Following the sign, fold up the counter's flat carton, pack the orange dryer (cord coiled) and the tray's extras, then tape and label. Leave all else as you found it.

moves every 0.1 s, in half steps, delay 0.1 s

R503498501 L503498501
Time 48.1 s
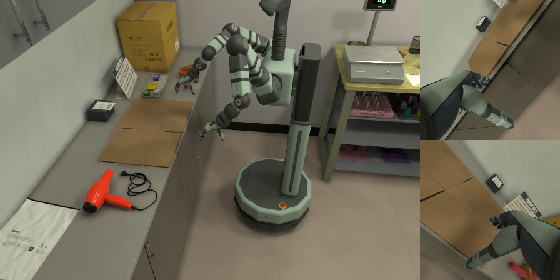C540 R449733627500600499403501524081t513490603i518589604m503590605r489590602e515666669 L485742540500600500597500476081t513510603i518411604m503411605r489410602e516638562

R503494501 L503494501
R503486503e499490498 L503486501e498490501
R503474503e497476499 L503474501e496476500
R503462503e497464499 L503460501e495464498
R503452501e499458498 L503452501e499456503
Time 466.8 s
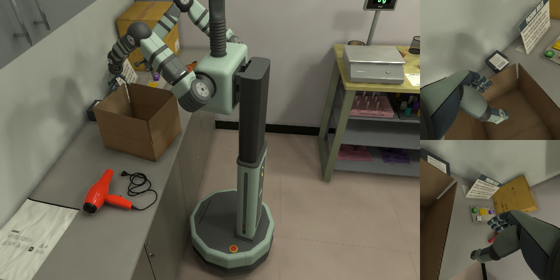C540 R408699624513599506455500589062t513502605i518576606m503577605r490578602e460608615 L374697598534591524592473473062t513498604i517424605m503424605r490424602e424610533

hold
hold
L501500497
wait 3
B499502500
B498508501
R504498498 B496517502
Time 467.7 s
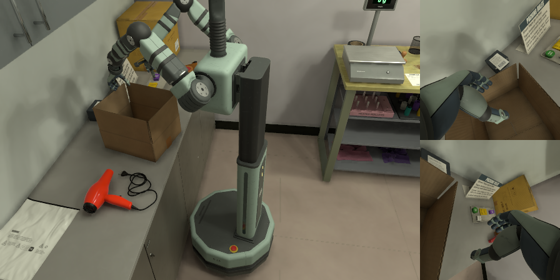C540 R408699624513599506455500589062t513502605i518576606m503577605r490578602e460608615 L374698597534591524592473473062t513498604i517424605m503424605r490424602e424610533

B493526502
B491535503
B489542504
B487550505
B485555505
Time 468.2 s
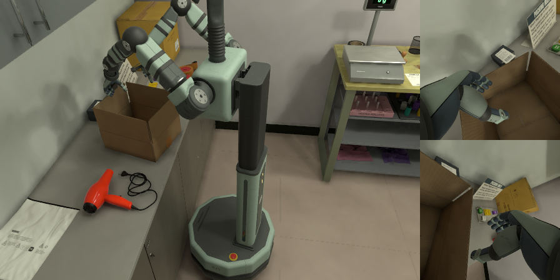C540 R405699606513599506454500589062t513502605i518576606m503577605r490578602e457608594 L371698578533591524593473474062t513498604i517424605m503424605r490424602e422610511

B484560506
B483563506
B482566506
B482566506
B482567507
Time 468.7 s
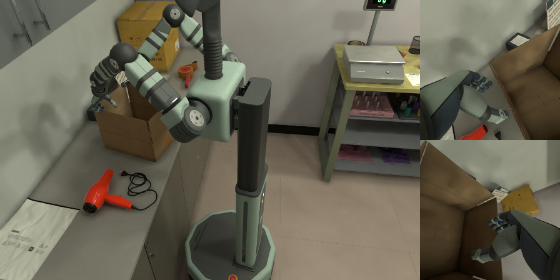C540 R400699570512599506452500588062t513502605i518576606m503577605r490578602e452608560 L366698542533591525593473476062t513498604i517424605m503424605r490424602e419610476

B482566507
B483563506
B485558505
B486553505
B487547505
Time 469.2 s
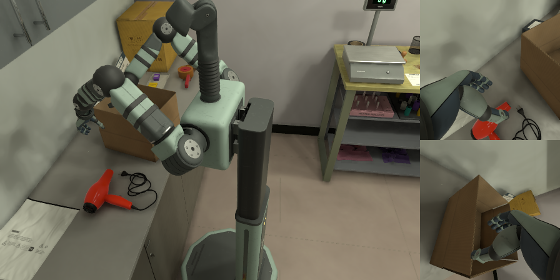C540 R395698533512599507450500587062t513502605i518576606m503577605r490578602e447608526 L362698505532591526594473478062t513498604i517424605m503424605r490424602e416610441

B489541504
B492533503
B494524502
B496515501
hold
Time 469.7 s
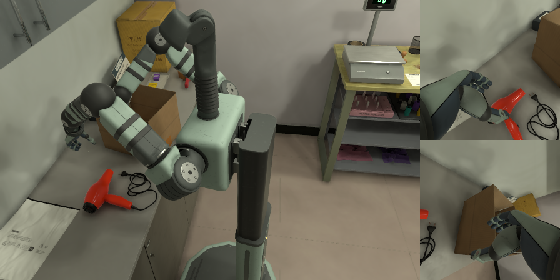C540 R393698514512599507449500586062t513502605i518576606m503577605r490578602e446608510 L360698485532591526594473479062t513498604i517424605m503424605r490424602e415611426

hold
hold
hold
hold
hold
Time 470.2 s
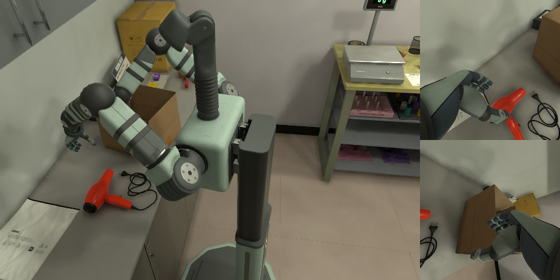C540 R393699515512599507449501586062t513502605i518576606m503577605r490578602e446608509 L360698485532591526594473479062t513498604i517424605m503424605r490424602e415611424

Lt500501500i500497500
Lt500509499i501489497m500494499r500497500
Lt499521495i501477492m500482495r500488498
Lt500528488i500472487m500472490r500478493
Lt499524487i500477487m500473488r500475490
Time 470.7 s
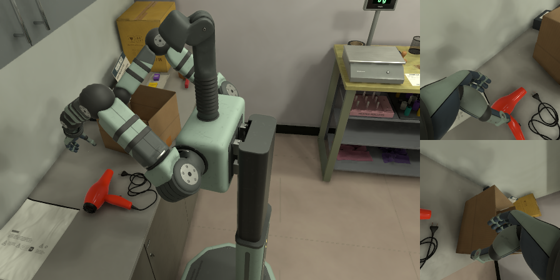C540 R393699514512599507449500586062t513502605i518576606m503577605r490578602e446608509 L360698484532591526594473479079t512506603i518413603m503417604r490420602e415610424

Lm500482490r500477488
Lt501506494r500486492
Lt501503497r500493495
Lr500497498
Rt500499500i500501500m500499500
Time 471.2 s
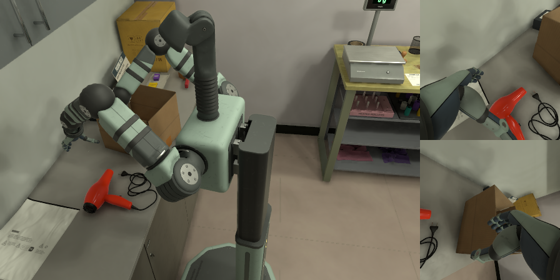C540 R393699514512599507449500586062t513502605i518576606m503577605r490578602e446608509 L360698484532591526594473479081t512531590i518391590m503390591r490390589e415610424

Rt500497500i499504500m500489497r500494499 Lt500500499
Rt500492500i497508500m501470485r500473492
Rt500490499i496511499m501465469r501459472
Rt500491498i496508498m502473462r502465458
Rr502482465
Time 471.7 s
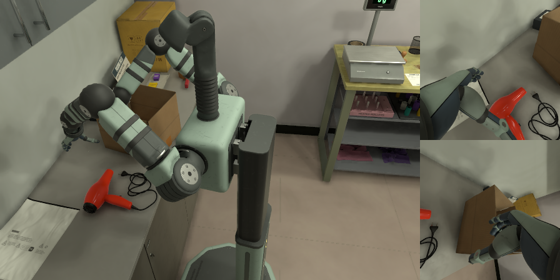C540 R393699514512599507449500586060t512495605i515585605m504549591r490551593e446608509 L360698485532591526594473479081t513531589i518390590m503390591r490389588e415610424

hold
Rm500499495
Rt500499500r500500496
hold
hold
